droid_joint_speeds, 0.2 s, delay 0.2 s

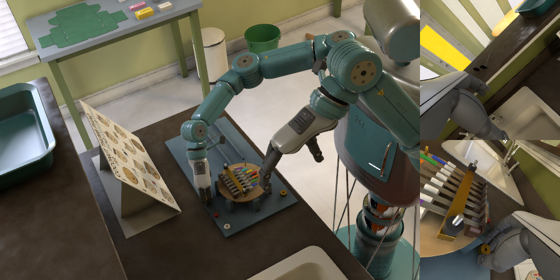R joints 84 34 -93 60 115 -50 -51, 599 -190 25, 0 0 -100, 43 90 0, 18, tips 15 30 125, 24 64 125, 6 63 126. L joints 127 20 -56 45 63 -108 20, 564 240 525, 0 0 -100, -100 0 0, 96, tips 15 12 123, 21 -106 124, 4 -106 125. Torso joints 353. Base. Camera 876 701 1137, -25 -69 -68, -89 44 -13

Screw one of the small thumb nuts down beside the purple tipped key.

[0.00, 0.00, 0.00, 0.00, 0.00, 0.00, 0.00, 0.99, 0.005, 0.032, -0.008, 0.001, 0.008, -0.007, 0.000, -0.015, -0.008, 0.00, 0.00, 0.00, 0.00, 0.00, 0.00, 0.00, 0.00, 0.000, 0.000, 0.000, 0.000, 0.000, 0.000, 0.000, 0.000, 0.000, 0.000, 0.000, 0.000, 0.00]
